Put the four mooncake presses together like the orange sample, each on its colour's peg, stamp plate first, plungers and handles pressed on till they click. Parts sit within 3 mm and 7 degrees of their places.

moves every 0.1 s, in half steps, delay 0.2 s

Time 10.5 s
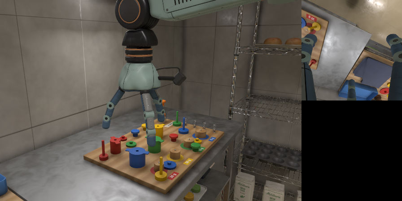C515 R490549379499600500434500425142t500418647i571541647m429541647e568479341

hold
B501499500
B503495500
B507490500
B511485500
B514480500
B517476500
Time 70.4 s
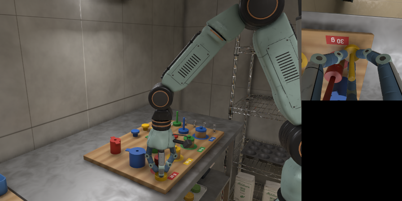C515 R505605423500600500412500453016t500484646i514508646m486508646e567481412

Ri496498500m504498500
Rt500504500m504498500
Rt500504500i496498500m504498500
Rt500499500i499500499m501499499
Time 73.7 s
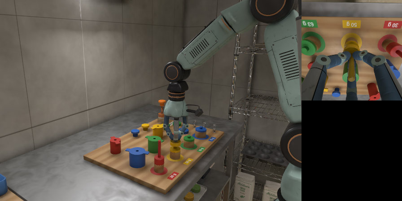C515 R520591458500600500409500458006t500489646i509505646m491505646e578478416

R500510500
R500510500
R500510500
R500510500
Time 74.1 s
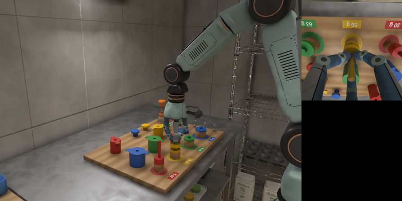C515 R520593458500600500409500458006t500489646i509505646m491505646e577478416

R500508500
hold
hold
hold
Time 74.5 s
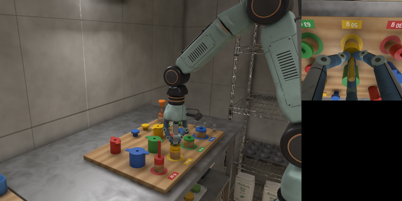C515 R520595458500600500409500458006t500489646i509505646m491505646e576479417

R500506500
R500510500
R500516500
R500522500
R500528500
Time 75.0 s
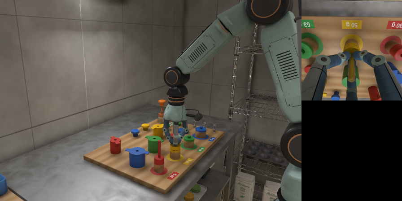C515 R520595458500600500409500458005t500489646i509505646m491505646e576479417

R500532500
R500534500
hold
R500524500
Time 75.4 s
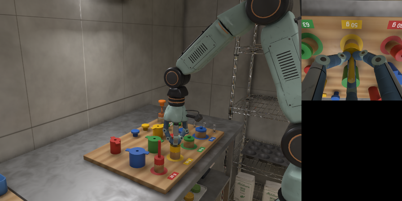C515 R520596458499600501409500458005t500489645i509505645m492505645e575479418

R500514500
R500504500
R500496500
R500496500
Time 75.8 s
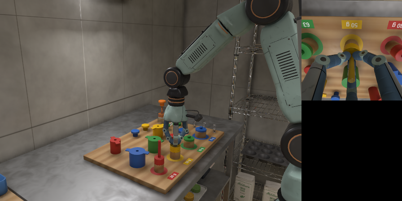C515 R520596458500600500409500458005t500489645i509505645m492505645e575479417

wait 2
Rt500504498i495497497m505497497
Rt500500499i499500500m501500500
Rt500498500i502501500m498501500
Rt500496500i504502500m496502500
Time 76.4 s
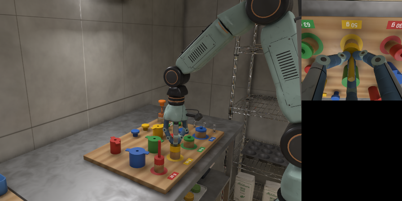C515 R520595458500600500409500458006t500488646i510505646m491505646e576479417

Rt500494501i505503500m494504500
Ri505503500m494504500
Rt500497500m496502500
Rt500499500m498501500
